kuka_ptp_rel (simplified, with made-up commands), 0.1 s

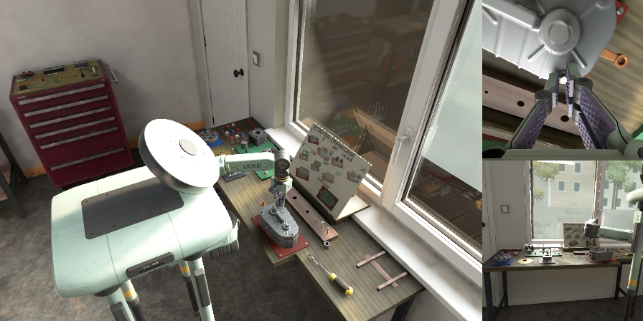R joints -87 96 81 115 80 95 126, 607 209 98, 0 -1 -100, -42 91 0, 9. Torso joints 587. Base. Camera -6 -764 1209, 32 73 -60, 90 -43 -4

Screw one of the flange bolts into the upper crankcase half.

PTP_REL {A1 -0.05, A2 0.90, A3 0.60, A4 -0.06, A5 -0.42, A6 -0.82, A7 -12.20}
GRIP(18.8)
